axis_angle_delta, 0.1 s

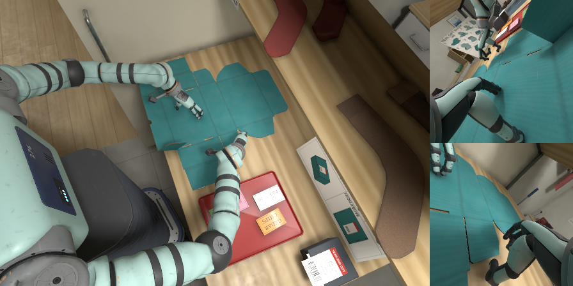R 574 -55 11, 13 6 -99, 88 46 14, 30, tips 13 10 91, 13 68 92, 5 36 63. L 484 175 13, 2 -2 -100, -57 82 -3, 81, tips 13 9 102, 18 -89 104, 3 -90 105. Base. Camera 281 -315 912, 23 33 -92, 85 -53 2

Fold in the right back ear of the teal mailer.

right position: 0.3 0.0 -0.9; rotation: -0.03 0.04 -1.00 0.8; gripper: 3.0; thumb: 0.0 0.1 -0.1; index: 0.0 0.1 0.0; middle: 0.0 0.0 0.0
left position: 0.0 0.1 -1.1; rotation: 0.62 0.76 0.18 1.6; gripper: 8.0; thumb: 0.1 -0.3 0.0; middle: -0.3 0.1 0.2
base: 0.0 0.0 0.0
